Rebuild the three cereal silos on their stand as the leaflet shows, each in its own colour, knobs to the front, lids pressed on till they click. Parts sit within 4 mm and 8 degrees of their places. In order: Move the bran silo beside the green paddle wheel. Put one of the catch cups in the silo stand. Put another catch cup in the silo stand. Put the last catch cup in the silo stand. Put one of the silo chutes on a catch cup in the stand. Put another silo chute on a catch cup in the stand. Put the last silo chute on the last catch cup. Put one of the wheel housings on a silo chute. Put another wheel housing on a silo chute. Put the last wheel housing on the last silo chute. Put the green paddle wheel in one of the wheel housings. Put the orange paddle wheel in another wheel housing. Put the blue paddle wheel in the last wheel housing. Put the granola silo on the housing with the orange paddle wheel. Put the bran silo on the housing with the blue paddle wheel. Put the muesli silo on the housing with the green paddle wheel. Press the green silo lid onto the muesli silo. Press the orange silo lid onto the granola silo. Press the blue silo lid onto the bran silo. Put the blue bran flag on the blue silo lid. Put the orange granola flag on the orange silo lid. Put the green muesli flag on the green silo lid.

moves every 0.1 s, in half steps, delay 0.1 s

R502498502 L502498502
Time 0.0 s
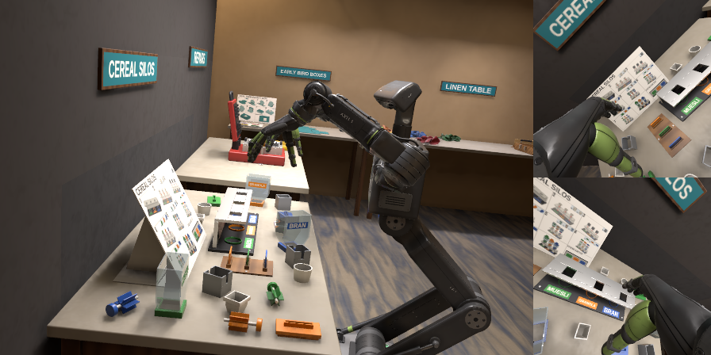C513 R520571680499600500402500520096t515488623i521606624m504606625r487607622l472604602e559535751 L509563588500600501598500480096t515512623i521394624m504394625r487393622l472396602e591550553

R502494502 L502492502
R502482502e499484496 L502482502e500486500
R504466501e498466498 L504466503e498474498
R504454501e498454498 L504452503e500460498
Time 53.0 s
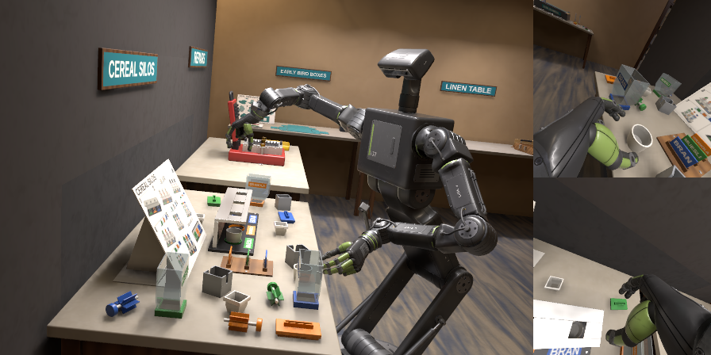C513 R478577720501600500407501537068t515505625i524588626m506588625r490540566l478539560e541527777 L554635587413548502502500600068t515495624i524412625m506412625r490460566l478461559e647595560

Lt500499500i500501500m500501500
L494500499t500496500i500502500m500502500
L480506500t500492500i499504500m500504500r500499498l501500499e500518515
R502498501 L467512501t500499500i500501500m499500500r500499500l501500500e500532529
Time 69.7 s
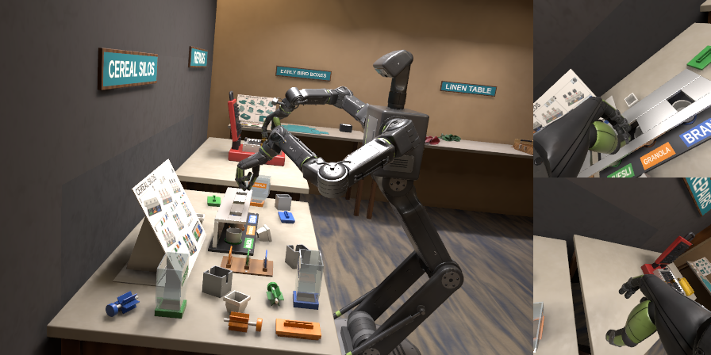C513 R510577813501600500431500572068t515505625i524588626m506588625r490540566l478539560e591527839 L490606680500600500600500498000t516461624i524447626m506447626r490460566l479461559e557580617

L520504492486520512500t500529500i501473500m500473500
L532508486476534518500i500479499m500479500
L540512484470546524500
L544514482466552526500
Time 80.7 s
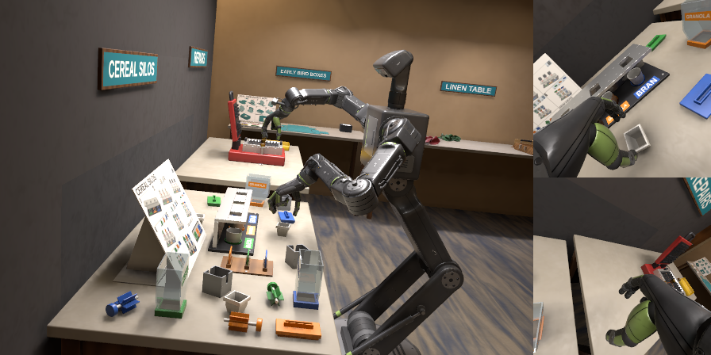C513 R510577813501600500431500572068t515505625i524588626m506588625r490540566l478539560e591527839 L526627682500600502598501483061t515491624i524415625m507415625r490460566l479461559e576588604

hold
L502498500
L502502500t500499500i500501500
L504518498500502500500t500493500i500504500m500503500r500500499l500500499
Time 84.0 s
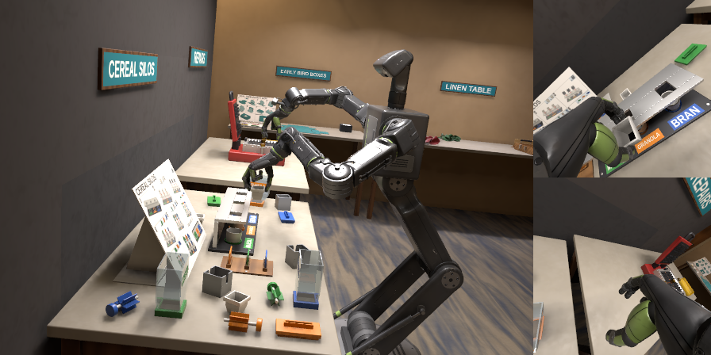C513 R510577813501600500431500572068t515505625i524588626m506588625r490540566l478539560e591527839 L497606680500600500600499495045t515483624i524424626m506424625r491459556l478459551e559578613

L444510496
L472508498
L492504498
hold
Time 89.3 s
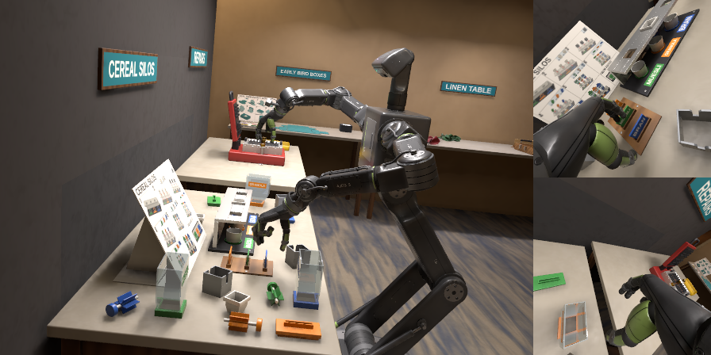C513 R502577784500600500431500573068t515505625i524588626m506588625r490540566l478539560e583527810 L513627592500600500588501452060t515491624i524416626m507416626r490460566l479461559e598554549

B516562498
B517562498
B517561498
B516558499
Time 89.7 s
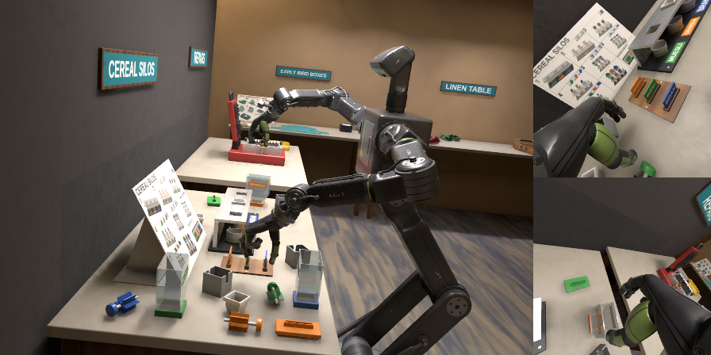C513 R496577761501600500432500573068t515505625i524588626m506588625r490540566l478539560e576527783 L505627569500600500587501451060t515491624i524416626m507416626r490460566l479461559e590554522

B514555499
B513550499
B512544498
B510537498
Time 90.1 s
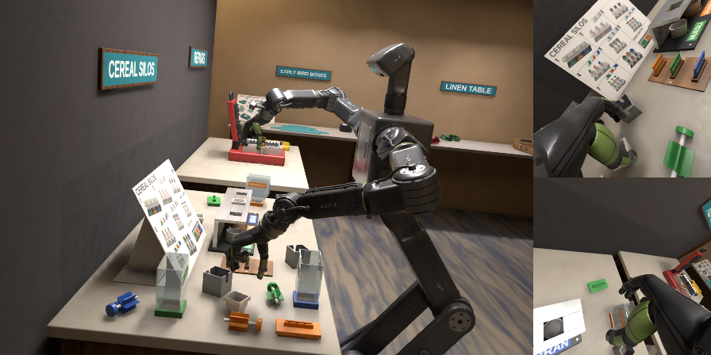C513 R488577733501600500432500573068t515505625i524588626m506588625r490540566l478539560e570527759 L497627541500600501587501451060t515491624i524416626m507416626r490460566l479461559e582554498

B508529499
B505520500
B503512500
hold
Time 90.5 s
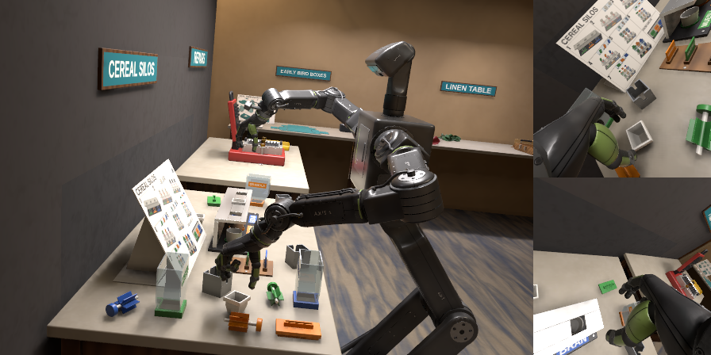C513 R485577720501600500432500573068t515505625i524588626m506588625r490540566l478539560e566527746 L493628528500600501587501451060t515491624i524416626m507416626r490460566l479461559e578554485

hold
hold
hold
hold
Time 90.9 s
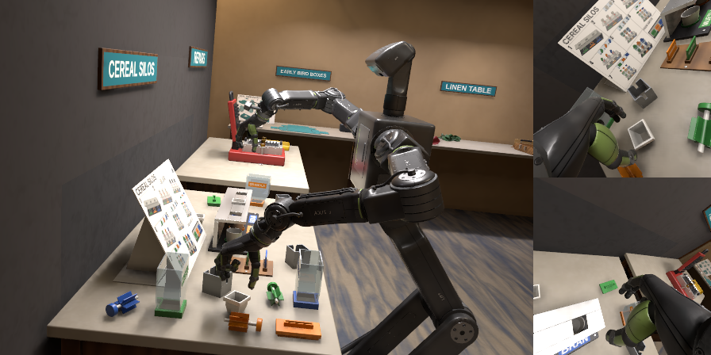C513 R485577720500600500432500573068t515505625i524588626m506588625r490540566l478539560e566527745 L493627528499600500587501451060t515491624i524416626m507416626r490460566l479461559e578554484

hold
hold
hold
hold
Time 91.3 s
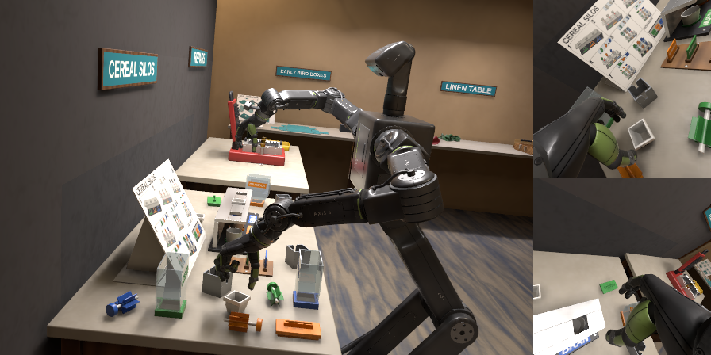C513 R485577719501600500432500573068t515505625i524588626m506588625r490540566l478539560e566527744 L493627528500600501587501451060t515491624i524416626m507416626r490460566l479461559e578554484

L504514508t500499500m500501500
L504532512t500494500i499502500m500504499r500500499l500500499
L506546514500502500500t500498500m500502500r500499500l500499500
L506550514t500494500i500503500m500503500r500500499
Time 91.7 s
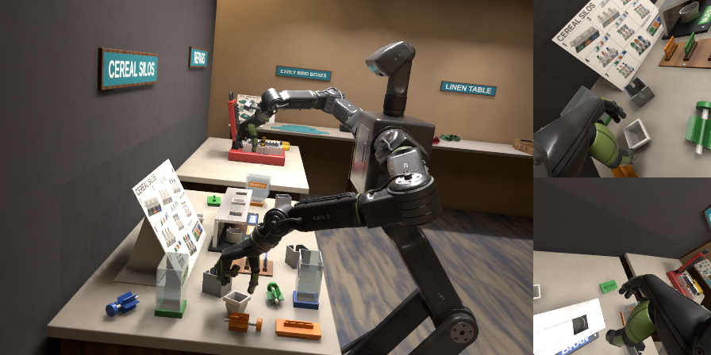C513 R485577720500600500432500573068t515505625i524588626m506588625r490540566l478539560e566527744 L493632529500600500587500450055t515488624i524417626m506418625r490460566l479461559e577556484

L504540508t500501500i500501500m500499500r500500501l500500501
L502524504t500502500
L502508500i500499500
hold
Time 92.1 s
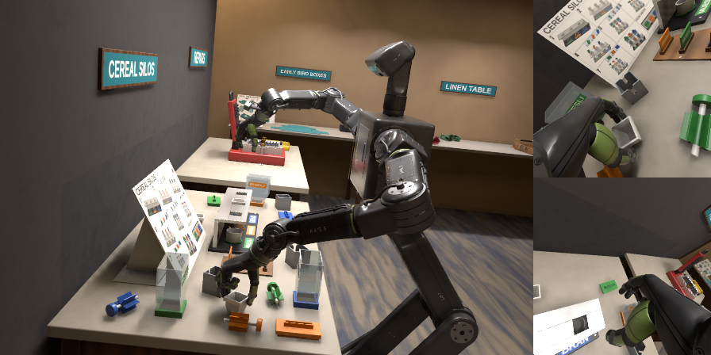C513 R485577720501600500432500573068t515505625i524588626m506588625r490540566l478539560e566527744 L493640531500600500587500450054t515487625i524419626m506418625r490460566l479461560e575561485

L502498500
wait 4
L502496502
hold
hold
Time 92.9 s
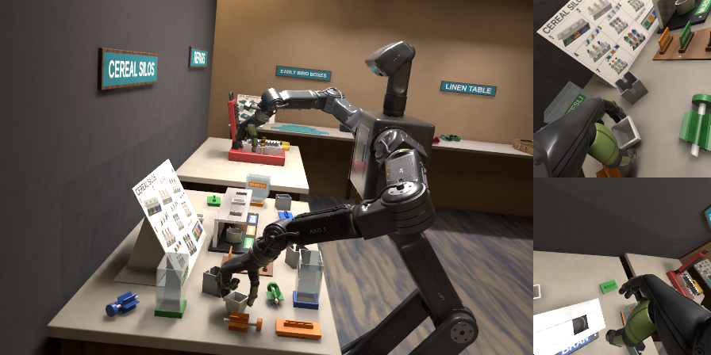C513 R485577720501600500432500573068t515505625i524588626m506588625r490540566l478539560e566527744 L493640531500600500587501450056t515489624i524418626m506418625r490460566l478461560e575561485

hold
Lt500495500i500504500m500505500
hold
Lt500495500i500505500m500505500
Lt500496500i500505500m500505500
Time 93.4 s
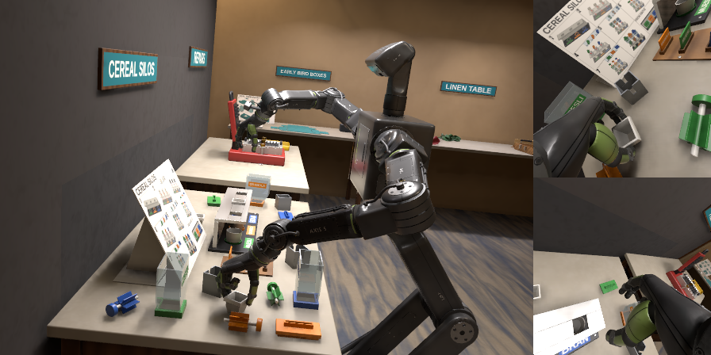C513 R485577720501600500432500573068t515505625i524588626m506588625r490540566l478539560e566527744 L493640531500600500587501450049t515485625i524421626m506421625r490460566l478461560e575561485

Lt500501500i500502500m499500500
Lt501494499i500503499m500502499r500500499l500500499
Lt501486498i499505499m500505499r500500497l501500497
Lt501481497i499508499m500508498
L502492502r500500497l501499497
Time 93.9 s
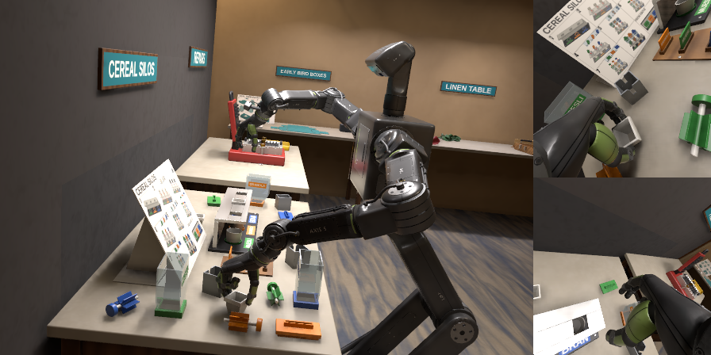C513 R485577720501600500432500573068t515505625i524588626m506588625r490540566l478539560e566527744 L493640531500600500587501450046t515484624i523423625m506423625r490460564l479461558e575561485

L500482504t501482497i499510499m500510498r500500497l501500497
L498462516500498500500r500500497l500500498
L499438532500496500500m500509498r500500497l500500498
L497422556500494500500
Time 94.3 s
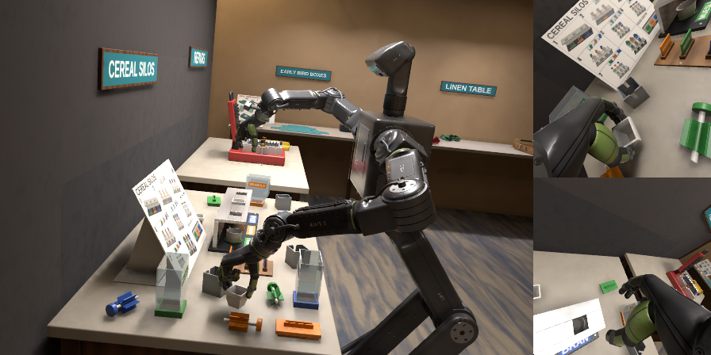C513 R485577719501600500432500573068t515505625i524588626m506588625r490540566l478539560e566527744 L493634534500600500587500451045t515483624i523424626m507424625r490460561l479461555e575560485

L494416578500490498500r500499497l500499498
L492426598500488500500
L491444612500486500500
L491460620500484500500r500499498l500499498
